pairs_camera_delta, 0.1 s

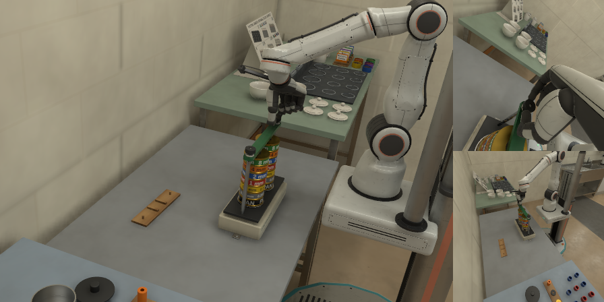R 168 -99 1707, -6 87 50, 45 -42 79, 14, tips 25 41 154, 24 92 157, 9 61 105, -14 57 94, -30 55 85. Base. Camera 1688, 9 -89 -45

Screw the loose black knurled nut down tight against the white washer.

position x=+0 y=+0 z=+0 rotation rx=-0.1 ry=+0.0 rz=+0.0 thumb thumb_x=-1 thumb_y=-1 thumb_z=+0 index index_x=+0 index_y=-1 index_z=-1 middle middle_x=+0 middle_y=+0 middle_z=-1 ring ring_x=+0 ring_y=+0 ring_z=+0 little little_x=+0 little_y=+0 little_z=+0 | base forward=+0 left=+0 turn_left=+0.0
